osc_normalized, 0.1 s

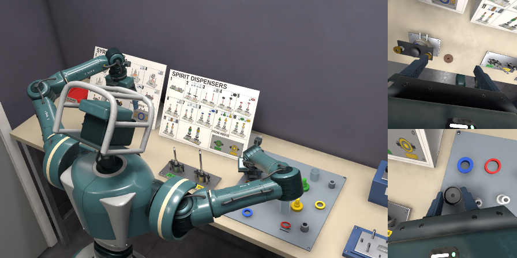R 541 -211 909, 44 22 -87, 46 -89 0, 43. L 467 333 1121, 0 0 -100, 0 -100 0, 110. Base. Camera -631 -781 2175, 64 45 -62, 53 -85 -7

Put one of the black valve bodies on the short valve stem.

[0.001, 0.000, 0.024, 0.000, 0.000, 0.000, 0.28, 0.000, 0.000, 0.000, 0.000, 0.000, 0.000, -1.00, 0.000, 0.000, 0.000]
